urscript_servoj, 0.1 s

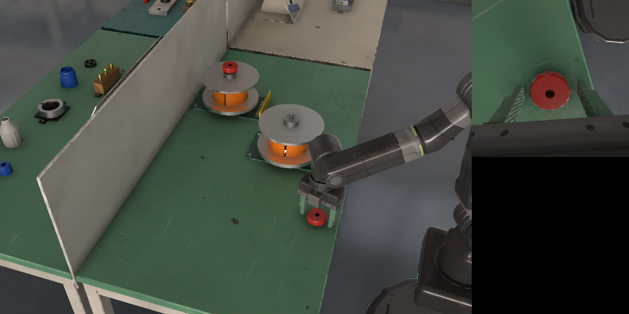R joints -27 24 90 0 67 -50, 479 138 22, 0 0 -100, -97 22 0, 74. Torso joints 260. Base. Camera 339 1075 1033, 28 -70 -66, -93 -37 0
servoj([-0.4648, 0.4104, 1.5692, 0.0004, 1.1637, -0.8802])
rq_move(83)
set_torso([0.260])
set_base([0.000, 0.000, 0.0000])

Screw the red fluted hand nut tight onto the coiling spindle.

servoj([-0.4647, 0.4150, 1.5732, 0.0004, 1.1537, -0.8804])
